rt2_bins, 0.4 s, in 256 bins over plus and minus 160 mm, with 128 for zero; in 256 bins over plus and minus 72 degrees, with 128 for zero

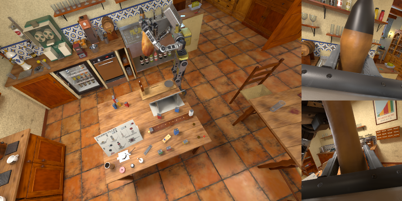R 485 10 596, 78 59 23, 61 -80 -2, 54. L 474 -21 728, 3 -98 19, -100 -3 -1, 47. Base. Camera 502 1623 1421, 4 -55 -83, -98 14 -14

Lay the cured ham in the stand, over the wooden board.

0 130 128 126 128 129 128 151 128 127 123 129 131 128 170 128 128 128
